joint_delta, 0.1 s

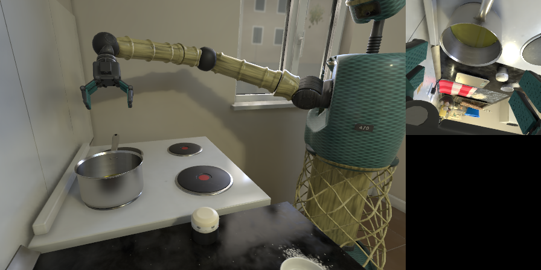R joints 148 68 27 63 140 75 -65, 755 -796 241, 42 42 -81, -71 70 0, 112. Torso joints 615. Camera 1214 -228 361, -85 -43 -31, -46 89 1

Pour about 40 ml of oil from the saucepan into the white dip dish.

R500499500499501501500501
